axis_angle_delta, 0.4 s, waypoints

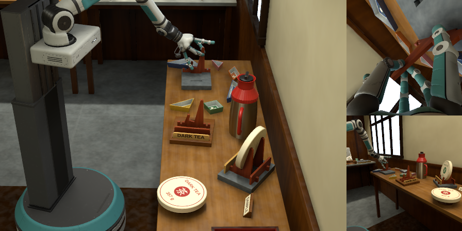R 599 545 968, 78 22 -58, -27 96 0, 6, tips 0 -11 146, 92 -30 144, 7 9 146, -6 9 146, -95 -31 143. Base. Camera 1209 -1984 2203, -25 81 -53, 96 29 0

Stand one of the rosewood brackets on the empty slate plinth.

position: 0.0 0.0 -0.8; gripper: 0.0; thumb: 0.0 0.7 -0.4; index: 0.0 0.0 0.0; middle: -0.2 -0.5 -0.3; ring: 0.2 -0.5 -0.3; little: -0.1 0.0 -0.1
